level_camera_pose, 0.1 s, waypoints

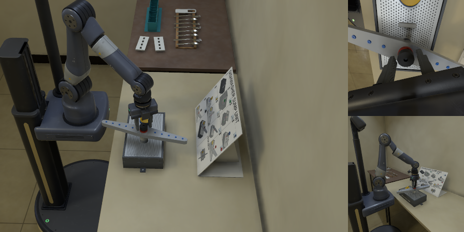R -102 1174 1176, -1 100 0, 94 0 35, 44. Base. Camera 1332, 1 69 73, 100 -2 0
R475793544499600500594500535044 B500500500

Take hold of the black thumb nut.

R475793544500600500571500570029
